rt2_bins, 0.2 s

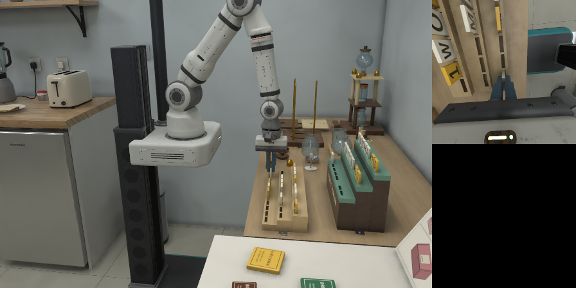R 395 -73 51, 0 0 -100, -100 0 0, 5. Base. Camera 445 -1396 577, -18 93 -31, 98 18 -3

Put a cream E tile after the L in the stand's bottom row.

0 129 128 152 128 128 128 255 128 128 128
